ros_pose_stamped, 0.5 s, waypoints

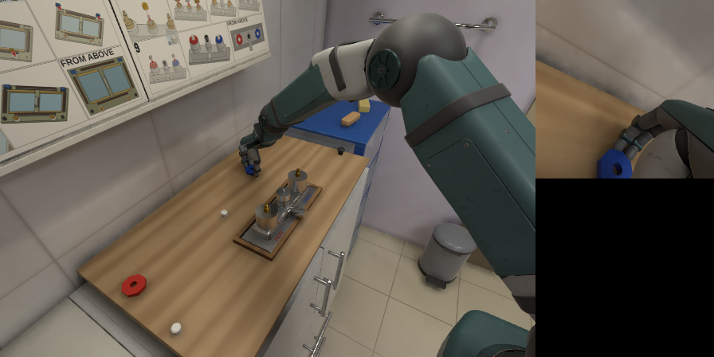R 677 -328 72, 2 -1 -100, 87 -49 2, 38, tips 15 17 125, 24 70 125, 6 71 125. Base. Camera 268 228 553, 43 -67 -61, -85 -52 -2
pose: {position: {x: 0.6769, y: -0.3276, z: 0.0724}, orientation: {x: 0.862, y: 0.506, z: 0.006, w: 0.010}}
gripper: {position: 0.0378}
thumb: {thumb_x: 0.0152, thumb_y: 0.0174, thumb_z: 0.1246}
index: {index_x: 0.0241, index_y: 0.0696, index_z: 0.1254}
middle: {middle_x: 0.0059, middle_y: 0.0709, middle_z: 0.1251}
base: {forward: 0.0000, left: 0.0000, turn_left: 0.000}

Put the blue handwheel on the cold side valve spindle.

pose: {position: {x: 0.6609, y: -0.3260, z: 0.0920}, orientation: {x: 0.864, y: 0.503, z: 0.005, w: 0.010}}
gripper: {position: 0.0228}
thumb: {thumb_x: 0.0161, thumb_y: 0.0324, thumb_z: 0.1216}
index: {index_x: 0.0233, index_y: 0.0625, index_z: 0.1234}
middle: {middle_x: 0.0063, middle_y: 0.0628, middle_z: 0.1233}
base: {forward: -0.0001, left: 0.0000, turn_left: 0.000}
